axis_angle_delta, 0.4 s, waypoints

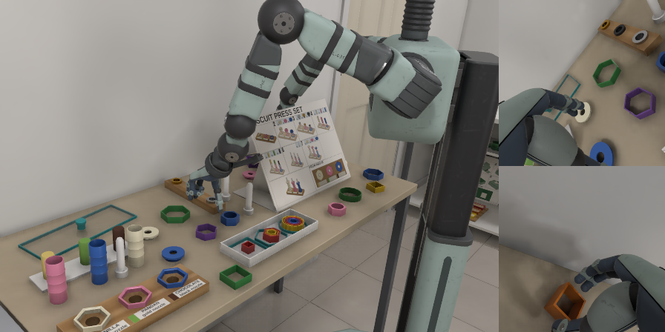R 455 -579 29, 1 2 -100, 44 -90 -1, 47, tips 13 10 105, 20 70 105, 6 70 105, -8 34 55. L 500 194 147, -1 -1 -100, -86 51 0, 81, tips 12 9 104, 20 -87 105, 5 -88 105, -8 -34 55. Base. Camera 210 1227 681, 17 -91 -38, -98 -20 5

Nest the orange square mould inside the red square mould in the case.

right position: -0.1 0.0 -0.9; rotation: -0.31 -0.89 0.35 0.1; gripper: 4.5; index: 0.0 -0.2 0.0; middle: 0.0 -0.1 0.0; ring: -0.1 0.0 0.1
left position: 0.0 0.0 0.0; thumb: 0.0 0.0 0.0; index: 0.0 -0.2 0.0; middle: 0.0 0.0 0.0; ring: 0.0 0.0 0.0
base: 0.0 0.0 0.0
